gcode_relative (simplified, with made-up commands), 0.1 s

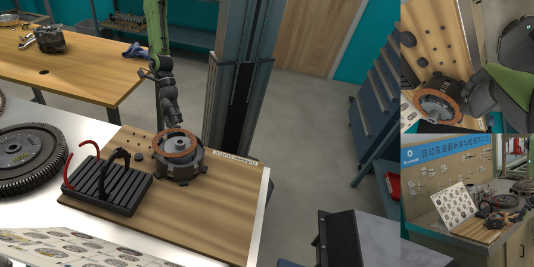R 189 -359 85, 99 14 -8, -8 -1 -100, 14, tips 15 32 125, 24 62 126, 6 61 125, -10 40 66. Base. Camera 817 -504 617, -70 26 -66, 29 95 7

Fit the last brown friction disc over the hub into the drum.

G91 G1 X-10.2 Y-9.3 Z4.2 A1.0 B-0.5 C1.0 S14.3
